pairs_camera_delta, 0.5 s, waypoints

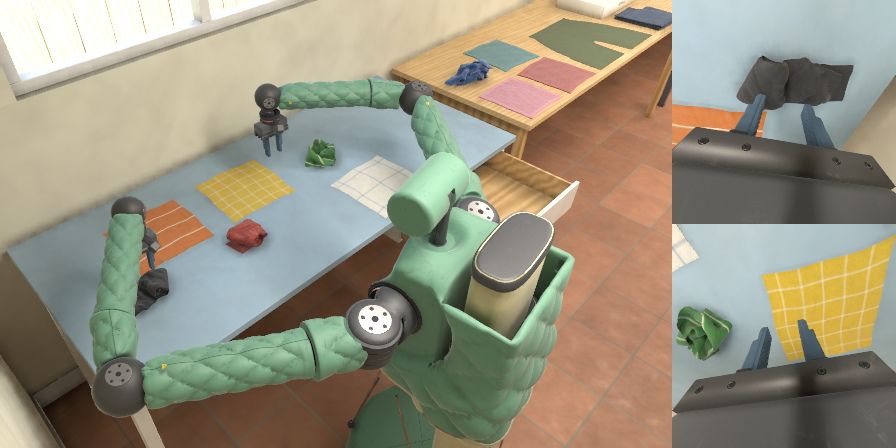R -221 -261 1918, 1 75 66, -76 44 -48, 38. L -561 131 1563, -6 77 63, -74 39 -55, 51. Base. Camera 2031, -1 -75 -66

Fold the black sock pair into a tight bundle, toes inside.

R: position x=+0 y=+0 z=+0 rotation rx=-0.1 ry=+0.0 rz=+0.0 | L: position x=+17 y=-11 z=+14 rotation rx=-11.4 ry=-5.7 rz=+12.3 grip=+8 | base forward=+0 left=+0 turn_left=+0.0
